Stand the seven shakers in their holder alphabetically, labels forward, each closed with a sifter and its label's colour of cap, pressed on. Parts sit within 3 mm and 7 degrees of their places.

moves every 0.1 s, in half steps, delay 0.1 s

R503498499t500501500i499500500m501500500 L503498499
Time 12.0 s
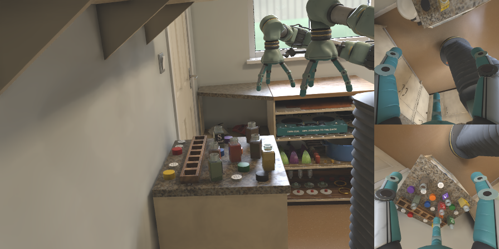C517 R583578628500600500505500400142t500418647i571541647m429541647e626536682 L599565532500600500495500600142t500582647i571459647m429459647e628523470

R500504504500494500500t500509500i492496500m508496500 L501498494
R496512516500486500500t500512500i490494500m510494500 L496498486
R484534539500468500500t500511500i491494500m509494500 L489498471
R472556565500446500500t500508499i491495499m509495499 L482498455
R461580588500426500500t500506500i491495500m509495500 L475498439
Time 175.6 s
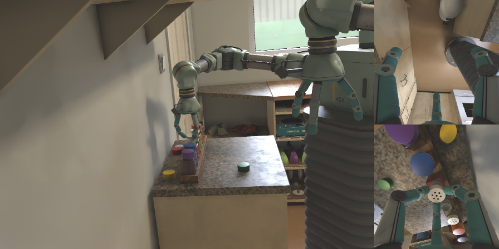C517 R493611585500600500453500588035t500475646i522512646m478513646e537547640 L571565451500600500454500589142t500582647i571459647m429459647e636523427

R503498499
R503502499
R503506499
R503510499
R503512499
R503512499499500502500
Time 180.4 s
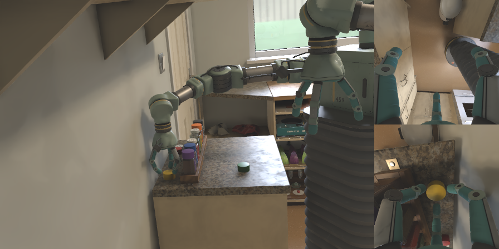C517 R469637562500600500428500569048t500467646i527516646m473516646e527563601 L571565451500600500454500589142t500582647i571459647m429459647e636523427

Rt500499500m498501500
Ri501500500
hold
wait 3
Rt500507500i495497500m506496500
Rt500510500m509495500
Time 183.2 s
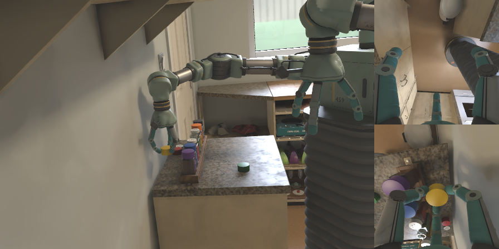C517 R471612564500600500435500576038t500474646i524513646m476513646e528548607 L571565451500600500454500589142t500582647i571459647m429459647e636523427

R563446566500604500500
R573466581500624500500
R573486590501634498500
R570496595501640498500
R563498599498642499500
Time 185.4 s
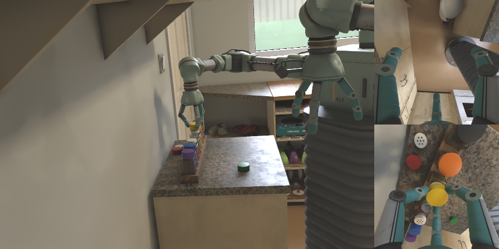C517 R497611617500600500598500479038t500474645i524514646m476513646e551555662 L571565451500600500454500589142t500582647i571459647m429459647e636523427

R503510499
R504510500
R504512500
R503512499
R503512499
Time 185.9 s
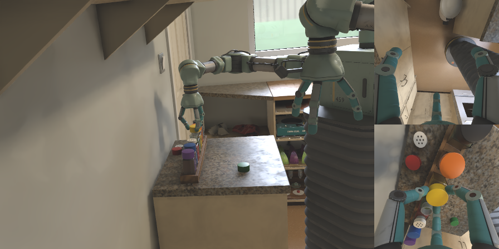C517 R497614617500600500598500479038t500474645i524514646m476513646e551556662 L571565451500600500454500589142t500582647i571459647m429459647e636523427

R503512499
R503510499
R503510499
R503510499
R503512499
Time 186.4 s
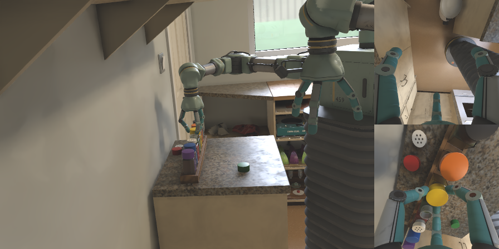C517 R497617617500600500598500479038t500474645i524514646m476514646e551557662 L571565451500600500454500589142t500582647i571459647m429459647e636523427

R503514499
R503518499
R503524499
R504528500
R503530502i468482481m531482482
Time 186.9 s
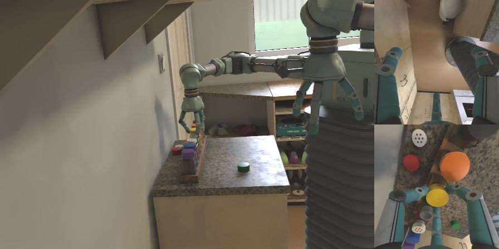C517 R497617616499600500598501479037t500475645i524514645m477514645e551557662 L572565451500600500454500589142t500582647i571459647m429459647e635523427

R502498501
hold
hold
hold
hold
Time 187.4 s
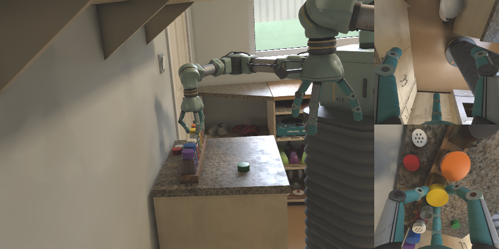C517 R496617616500600500598500479038t500474645i524513646m477514645e551557662 L571565451500600500454500589142t500582647i571459647m429459647e635523427

hold
R503496499
hold
hold
hold
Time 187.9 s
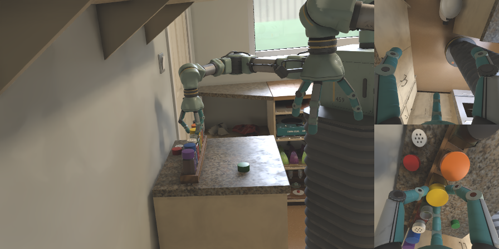C517 R497617616500600500598500479038t500474645i524513646m477514646e551557662 L571565451500600500454500589142t500582647i571459647m429459647e635523427

Rt500516493i478488489m521487489
R503498499t500504499i494497499m505497499
R503500499t500499500i501500500m499500500
Rt500498500i502501500m498501500
Rt500497500i502501500m498501500
Rt500497500i503502500m497502500
Rt500497500
R504496500m498502500
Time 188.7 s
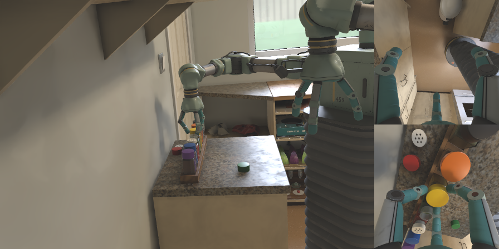C517 R496617616500600500598500479046t500470646i528515646m473516646e551557662 L571565451500600500454500589142t500582647i571459647m429459647e635523427

Rt500498500i501501500m498501500
Rt500497501i501501500
Ri501501500m498501500
Rt500498501
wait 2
R503488499
R503468499
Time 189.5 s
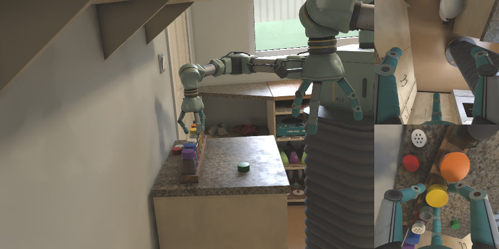C517 R497617617500600500598500479054t500465647i530517646m470518646e551557662 L571565451500600500454500589142t500582647i571459647m429459647e636523427

R495446501500506500500
R474438508500522500500
R448448519500544500500
R417482528500570500500
R402518534502584501500
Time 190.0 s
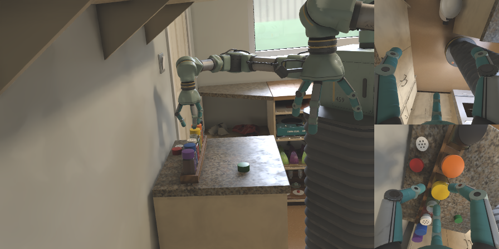C517 R491608618500600500593500464054t500465647i530517646m470518646e548554658 L571565451500600500454500589142t500582647i571459647m429459647e636523427

R413548531502574501500
R439558523502554501500
R467558513501530503500
R484554507501516503500
R496550502501508503500
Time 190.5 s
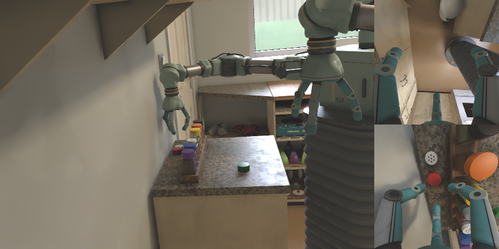C517 R476618624501600500570500428054t500465647i530517646m470518646e542558650 L571565451500600500454500589142t500582647i571459647m429459647e636523427

R500550500
R501548498
R503546499
R503538499
R504528500
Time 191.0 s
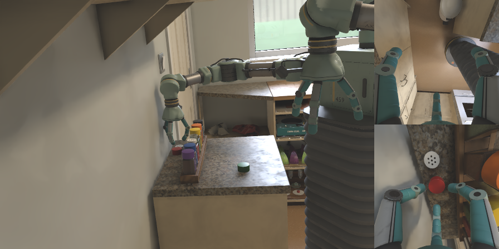C517 R475629624500600500568500427054t500465647i530517646m470518646e541563649 L571565451500600500454500589142t500582647i571459647m429459647e636523427

R503514499
hold
hold
hold
R503508499t500501500i499500500
R503520499t500505499i494497499m506497499
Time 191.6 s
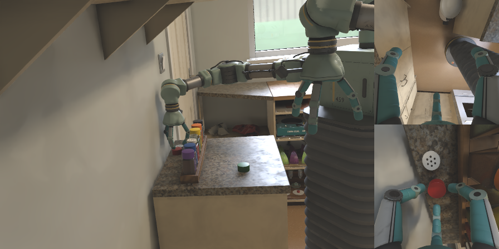C517 R475632624500600500568500427054t500465647i530517646m470518646e541564649 L571565451500600500454500589142t500582647i571459647m429459647e636523427

R503534499t500501500i499500500m501499500
R505536499t500505499i494497499m506496499
R504526498t500498501i502501501m499501501
hold
R503500499m497502501
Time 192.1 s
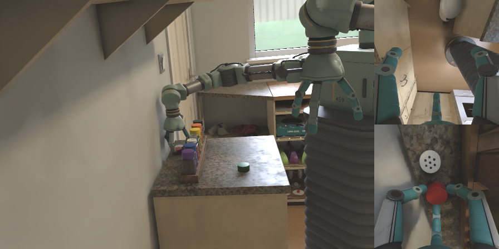C517 R475639624500600500568500427046t500469647i527515646m473516646e541567648 L571565451500600500454500589142t500582647i571459647m429459647e636523427

Rt500499500
Rm499500500
Rt500505500i496498500m504497500
Rt500506500i495497500
Rt500506500i495497500m504497500
Rt500506500i495497500m505498500
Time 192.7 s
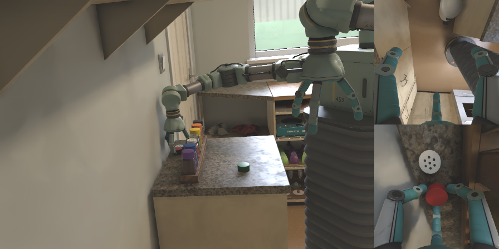C517 R475639624500600500568500427042t500472647i525515647m474515647e541567648 L571565451500600500454500589142t500582647i571459647m429459647e636523427

Rt500506498i493496498m507496498
Rt500516493i480489490m519489491
R503494499t500524488i469482481m530482482
R503484499498500499500t500526487i468481479m532481480
R503472499i468480479m532482480
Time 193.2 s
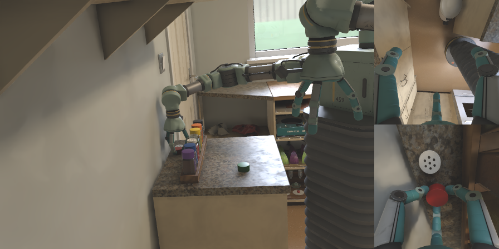C517 R475639624500600500568500427038t500474646i523515646m476514646e541567648 L571565451500600500454500589142t500582647i571459647m429459647e636523427

R503458499
R503448499
R504442498
R504438498
R503438499
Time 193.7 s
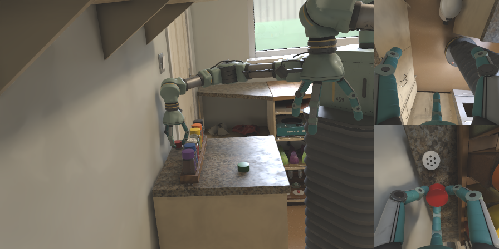C517 R475628624500600499568500427038t500474646i523515646m476514646e541563649 L571565451500600500454500589142t500582647i571459647m429459647e636523427

R503438499
R503438499
R505436496
R509430489501502498500
R514426476501506498500
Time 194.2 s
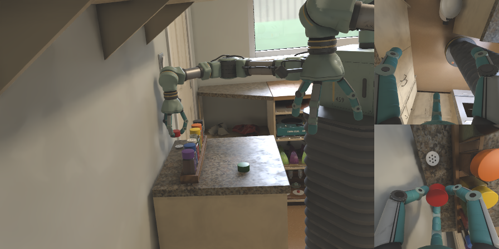C517 R476615623501600499568499426038t500474646i523514646m476514646e541557650 L571565451500600500454500589142t500582647i571459647m429459647e636523427

R525430448500516500500
R540440414500528500500
R553462383502538501500
R562482363500542500500
R564506359500544500500i469479480m532483480
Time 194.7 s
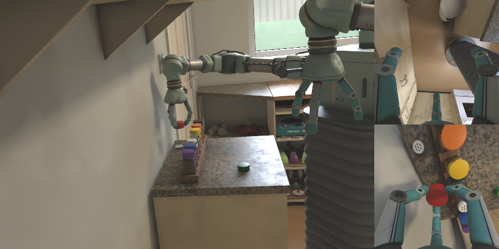C517 R483606606500600500552500415038t500474646i523514646m476514646e540554647 L571565451500600500454500589142t500582647i571459647m429459647e636523427

R561518369498542499500e471512454
R549522399499534497500
R534518429498524499500
R521512464
hold
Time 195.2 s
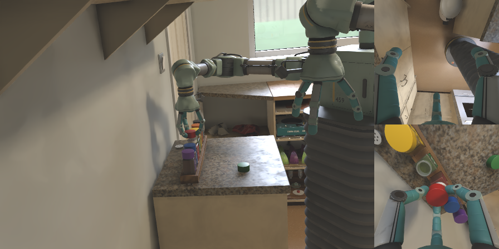C517 R493610585500600500532500405038t500474646i524514646m477514646e536556641 L571565451500600500454500589142t500582647i571459647m429459647e636523427

hold
R502496501500500500500
hold
hold
R503500499
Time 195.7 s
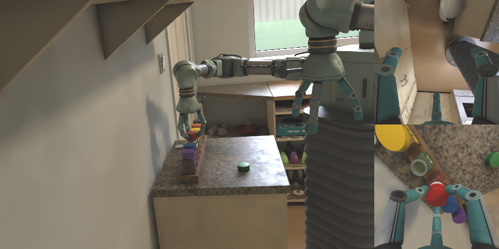C517 R493610585500600500531500405038t500474646i524514646m477514646e536556641 L571565451500600500454500589142t500582647i571459647m429459647e636523427

R502502501
R502506501
R502508501
R504512500
R504512500
